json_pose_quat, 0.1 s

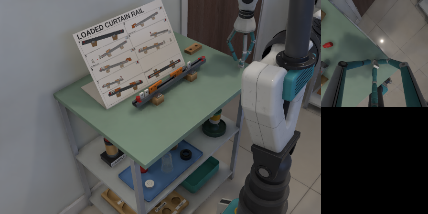R 362 -428 36, 0 1 -100, -99 -15 0, 23, tips 0 -19 199, 16 9 199, -15 9 199. Camera -194 716 864, 50 -56 -66, -77 -64 -4
{"arm": {"position": [0.362, -0.428, 0.036], "rotation": [0.001, -0.758, 0.652, 0.004], "gripper": 0.023, "thumb": [0.000, -0.019, 0.199], "index": [0.016, 0.009, 0.199], "middle": [-0.015, 0.009, 0.199]}}

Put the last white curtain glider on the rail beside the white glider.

{"arm": {"position": [0.362, -0.428, 0.030], "rotation": [0.002, -0.758, 0.652, 0.003], "gripper": 0.018, "thumb": [0.000, -0.015, 0.198], "index": [0.012, 0.007, 0.198], "middle": [-0.010, 0.006, 0.198]}}
